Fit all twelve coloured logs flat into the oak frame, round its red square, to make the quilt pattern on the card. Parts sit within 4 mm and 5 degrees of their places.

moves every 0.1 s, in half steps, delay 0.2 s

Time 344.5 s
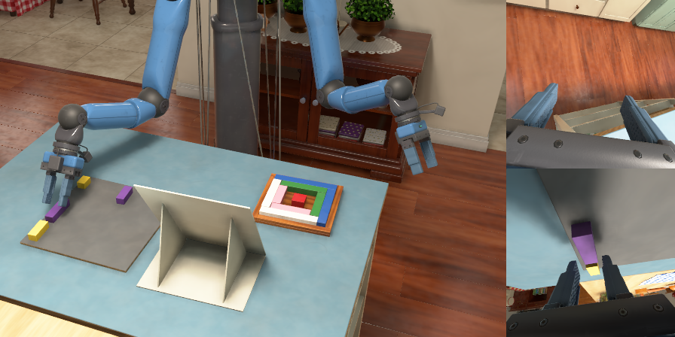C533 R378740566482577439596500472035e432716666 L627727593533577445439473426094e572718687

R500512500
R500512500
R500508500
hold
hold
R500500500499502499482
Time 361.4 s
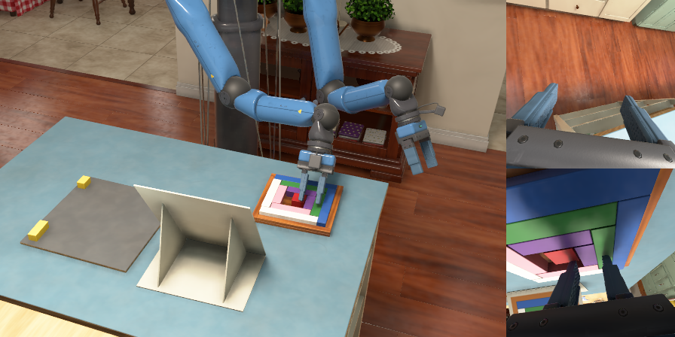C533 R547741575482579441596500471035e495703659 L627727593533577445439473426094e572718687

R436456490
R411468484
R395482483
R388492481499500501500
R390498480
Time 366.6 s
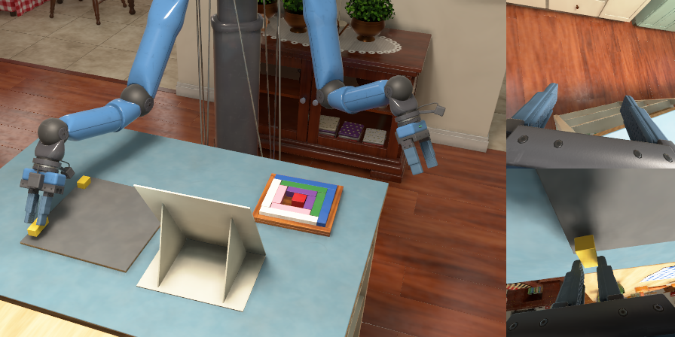C533 R372737545484577438597500475022e423706649 L627727593533577445439473426094e572718687

R588464537500476497500
R599482543500472497500
R603492544500470497500
R607498543500470497500
R607502543500470497500
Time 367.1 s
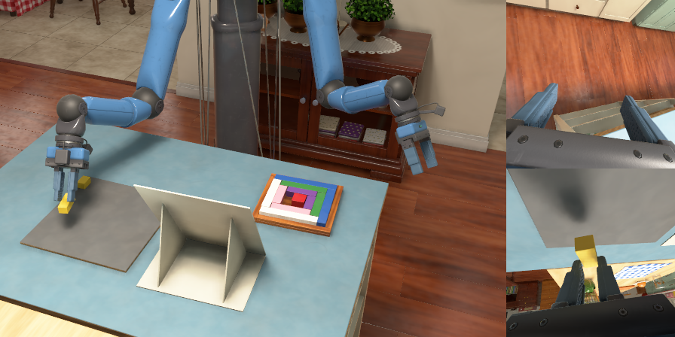C533 R393726555497577436600499494022e429712656 L627727593533577445439473426094e572718687

R607502540500470497500
R609500539501470496500
R609500536501470496500
R610502534501470496500
R613502532501470496500
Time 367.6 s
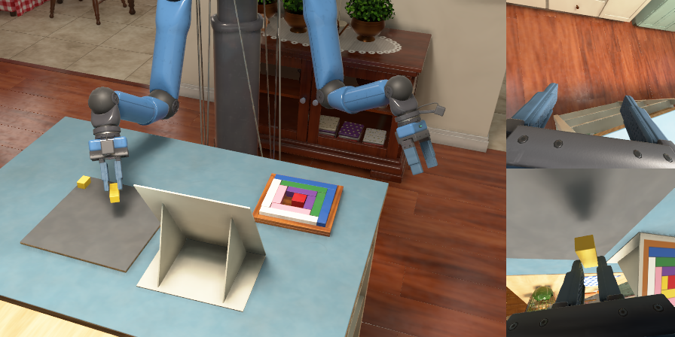C533 R422726566516577438598497521022e439718667 L627727593533577445439473426094e572718687

R612500527500470497500
R612500525500468497500
R610500523501468496500
R612500519501470496500
R612500516503470497500
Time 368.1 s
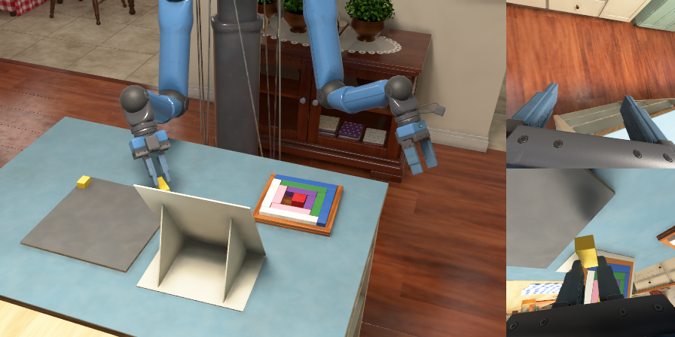C533 R452726573535576446588494548022e446720673 L627727593533577445439473426094e572718687

R612500513503470497500
R612500510503470497500
R610500506501470499500
R610498503500470497500
R610498500501472496500
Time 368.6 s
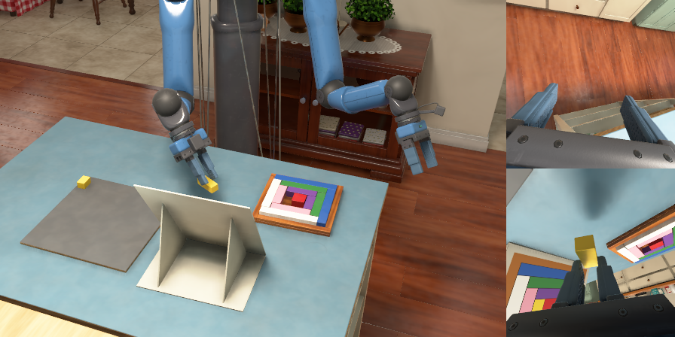C533 R483727577550577459571491570022e451720672 L627727593533577445439473426094e572718687

R609498499503472497500
R609498496501472499500
R608500495501472499500
R608504495501472499500
R603510493501472499500
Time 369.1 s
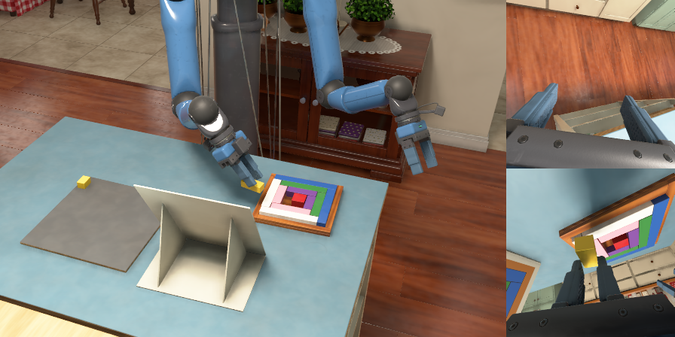C533 R514727577560576476549489586022e459717662 L627727593533577445439473426094e572718687

R588522492501476499500
R566532493501482499500
R538532496501490499500
R516526499
R503514500
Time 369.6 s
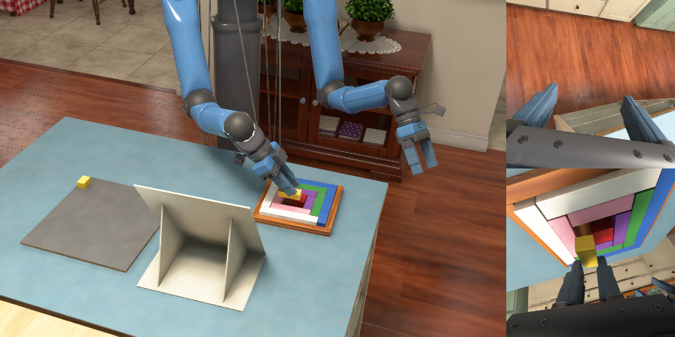C533 R537732575564576491529487595022e469710652 L627727593533577445439473426094e572718687

hold
R497500500
hold
hold
hold
R500504500
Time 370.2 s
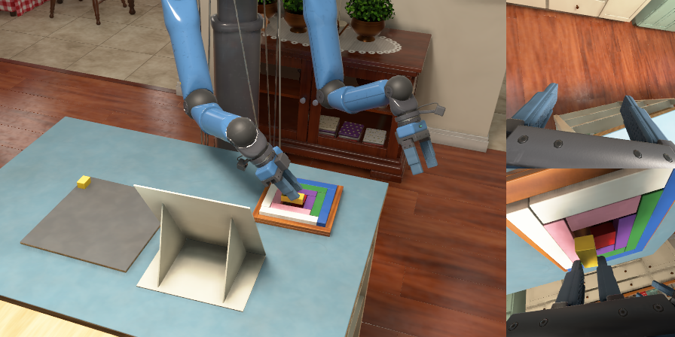C533 R538735575564576491529487595022e469710652 L627727593533577445439473426094e572718687

R500510500
R500512500
R501508499
R500504497
hold
R499504499496500501500
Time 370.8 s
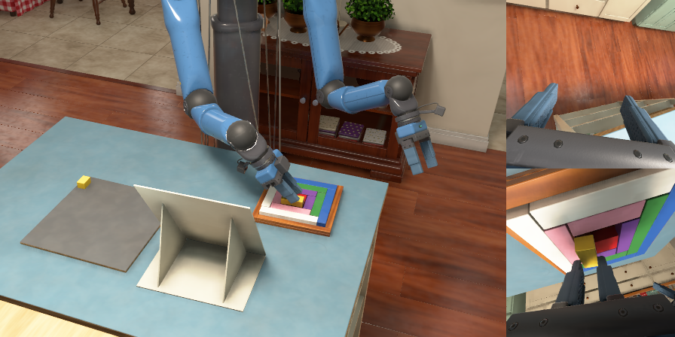C533 R538738575564576491529487595022e469710652 L627727593533577445439473426094e572718687

R500508500494498503500
R500512503489500506500
R500512503483500506500
R501512501486500503500
R500510500492500503513
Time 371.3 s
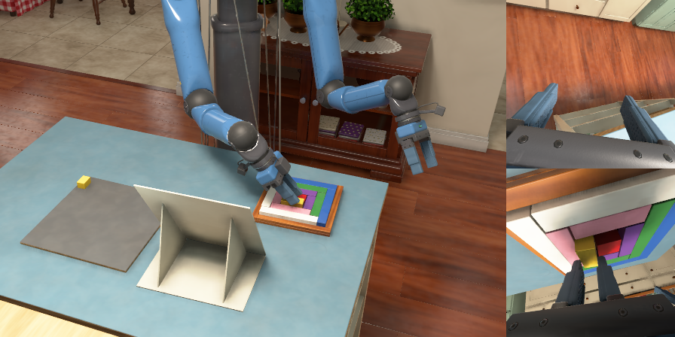C533 R538739575563577488528492596022e469711653 L627727593533577445439473426094e572718687

R500504500496500501500
hold
hold
hold
hold
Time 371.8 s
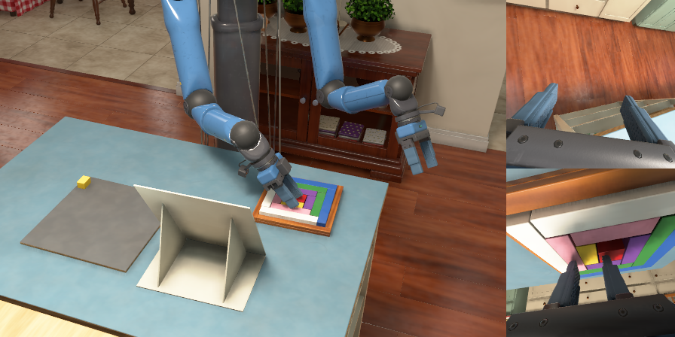C533 R538741575561577482528500596035e469713656 L627727593533577445439473426094e572718687

R499482501
R492466503500502500500
R467456504500510500500
R441456508500518500500
R415468511500526500500
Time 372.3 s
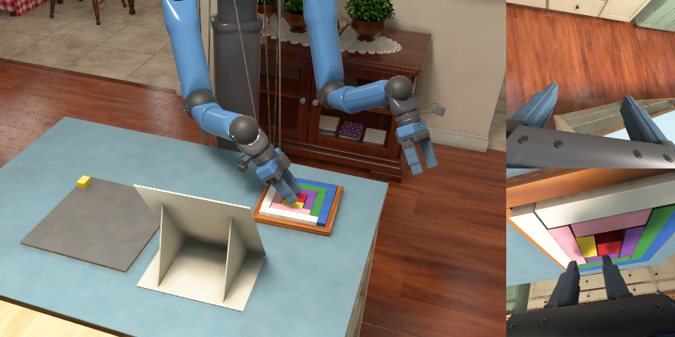C533 R537736575561577481530500595035e469713656 L627727593533577445439473426094e572718687

R398482514500530500500
R391492515501532501500
R391498515501534501500
R391502515501534501500
R391502515501534501500
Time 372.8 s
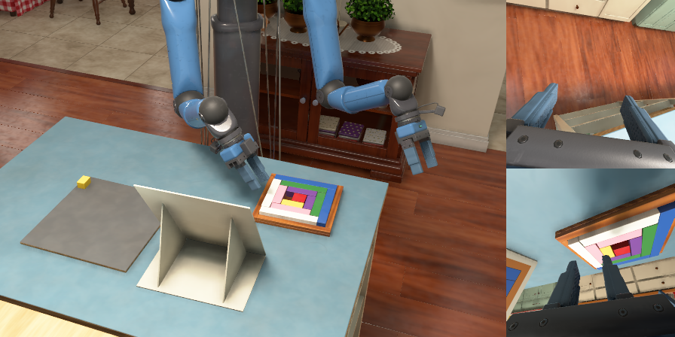C533 R511730579553577466554500584035e460718667 L627727593533577445439473426094e572718687

R390500514500534500500
R388500515500534500500
R390502516501534501500
R390502516501534501500
R387502516500534503500
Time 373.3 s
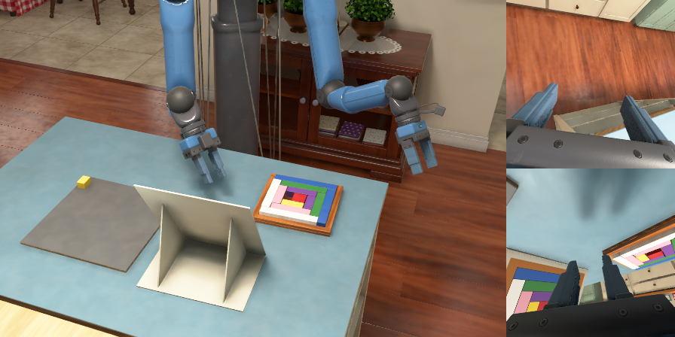C533 R481730583540577451578499563035e452722681 L627727593533577445439473426094e572718687

R387502516500536503500
R387500516501536501500
R387500516501534501500
R387502516501534501500
R388502518501534501500
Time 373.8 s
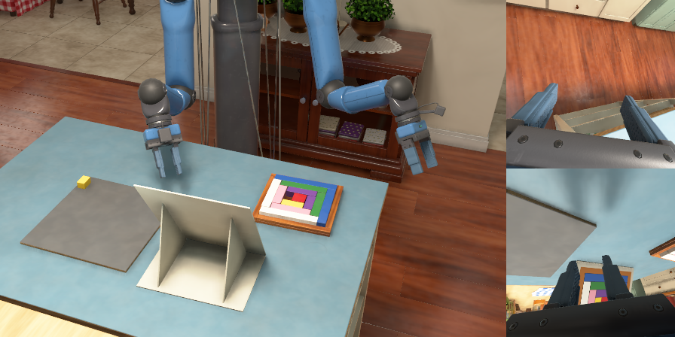C533 R450730588522578441594500534035e450723691 L627727593533577445439473426094e572718687

R387500519500534500500
R387500519500536500500
R387502519501536501500
R387502519501534501500
R387508519501534501500
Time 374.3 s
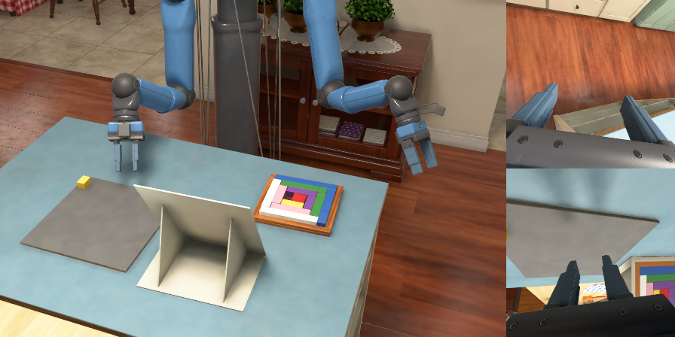C533 R420730593502578438600499503035e450723692 L627727593533577445439473426094e572718687

R391516518501534501500
R408526515501528501500
R431536512501522501500
R458536508
R482530504499506501500
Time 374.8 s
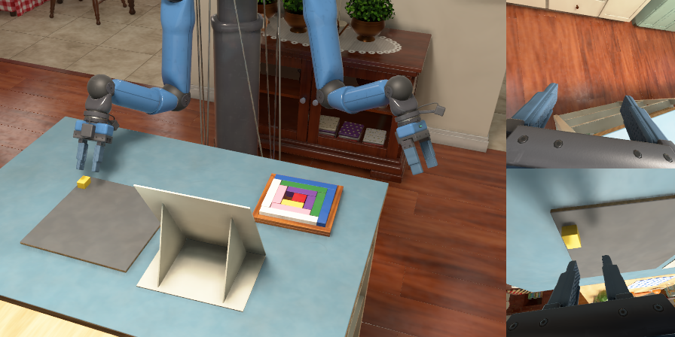C533 R392735598485579441597500475035e446723689 L627727593533577445439473426094e572718687

R496516501
R500504500
hold
hold
R500506500
R500512500
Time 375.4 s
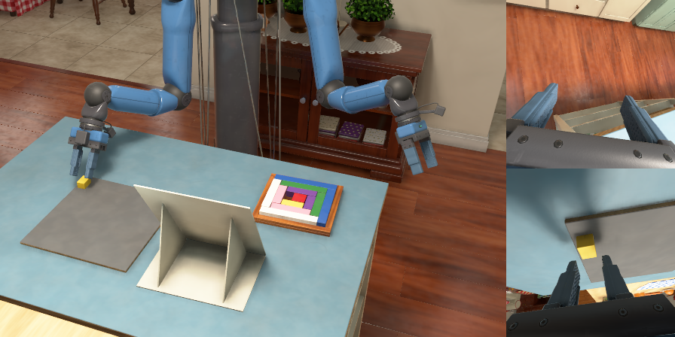C533 R388740598482579441596500470035e447723690 L627727593533577445439473426094e572718687

R500512500
R500508500
R500504500
hold
hold
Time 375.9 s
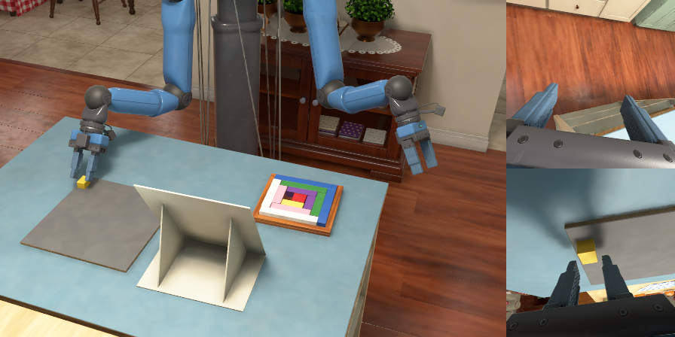C533 R388742598482579441596500470035e447723691 L627727593533577445439473426094e572718687

R500500500500500500482
hold
hold
hold
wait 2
R500490500
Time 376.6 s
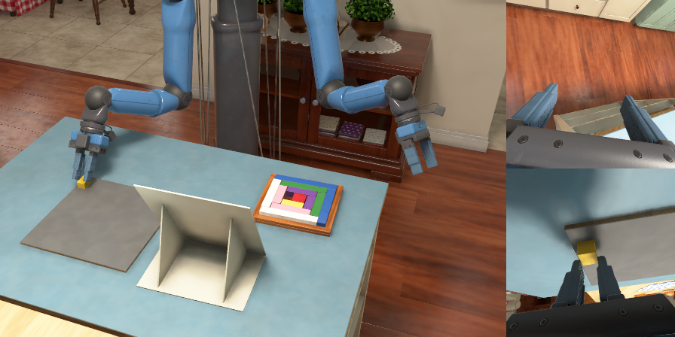C533 R388743598482579441596500470022e447723691 L627727593533577445439473426094e572718687

R500474500
R510454499
R527440499501500499500
R552440496
R581456490500500497500
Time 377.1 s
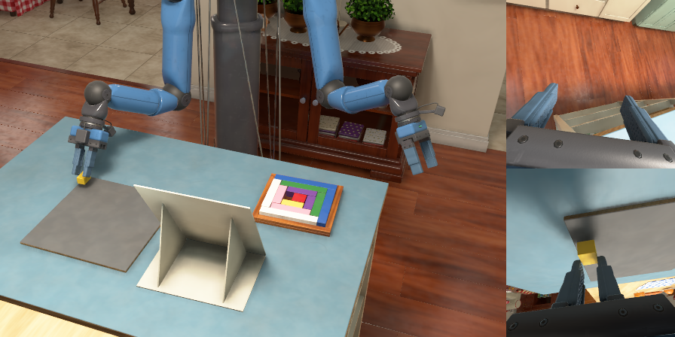C533 R389737598482578441596500470022e447723689 L627727593533577445439473426094e572718687

R599474489
R606488488
R609496488499498496500
R608500489
R608500489499500496500
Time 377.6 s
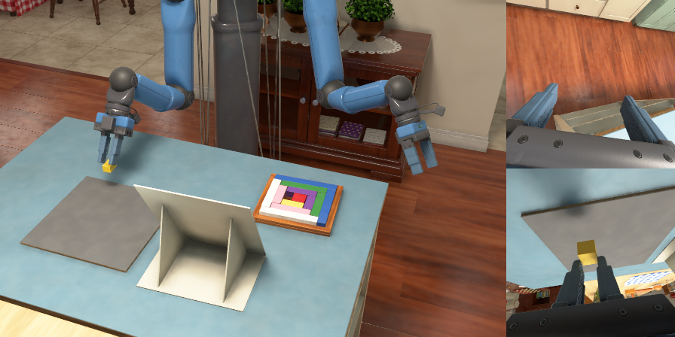C533 R411727596482579441595499470022e449723692 L627727593533577445439473426094e572718687

R608502489499500496500
R609500488
R609500488499498496500
R608500486
R608500486499498496500
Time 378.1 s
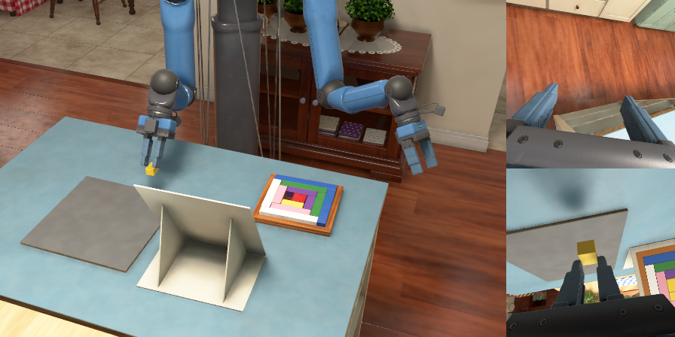C533 R441727593484579440595496470022e451723695 L627727593533577445439473426094e572718687

R609500488
R608500489500498497500
R608500489499498496500
R609500488
R609500488500500497500
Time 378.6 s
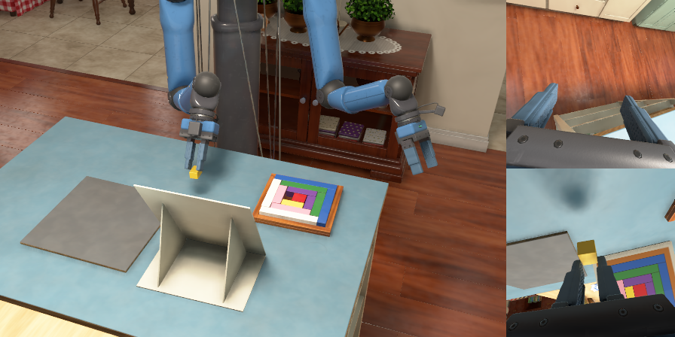C533 R471727589487578439595493471022e453723688 L627727593533577445439473426094e572718687

R608500489501500496500
R606500488500498494500
R608498486
R608502489
R608506489499498496500
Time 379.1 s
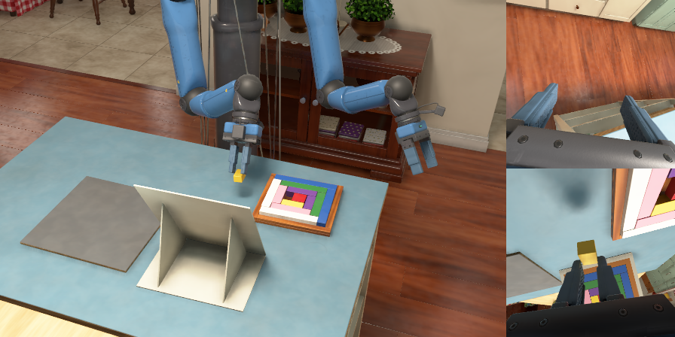C533 R501727586489579439595490471022e465720677 L627727593533577445439473426094e572718687

R598516491
R578528493
R552532496500500497500
R525530497
R507522499
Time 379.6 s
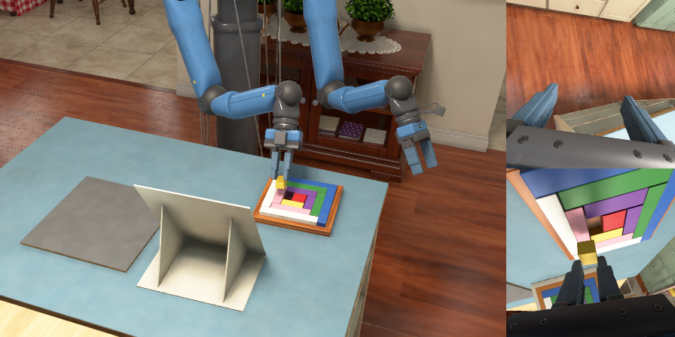C533 R530732583491578438595488471022e480714669 L627727593533577445439473426094e572718687

R500510500
hold
hold
R499504499
R500510497
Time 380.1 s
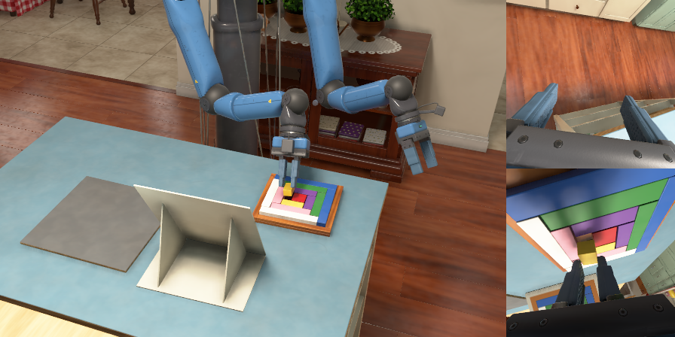C533 R532735583492578438595487472022e480715669 L627727593533577445439473426094e572718687

R500510497
R499508499
R496506501
hold
R499502501500500503500
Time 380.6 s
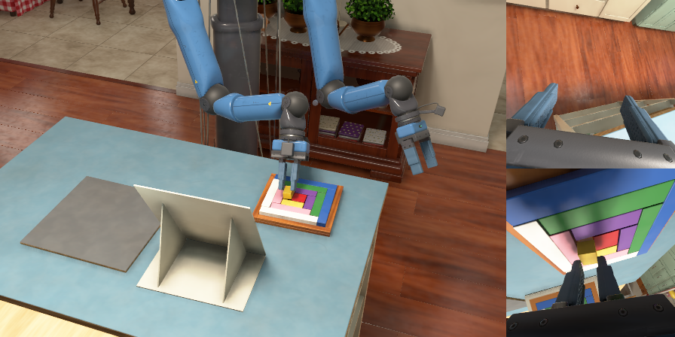C533 R532738582492578438595487471022e479715669 L627727593533577445439473426094e572718687

R500508500501500507500
R503512500503498511500
R503514500504500516500
R501514501503500514500
R500510500503500508513
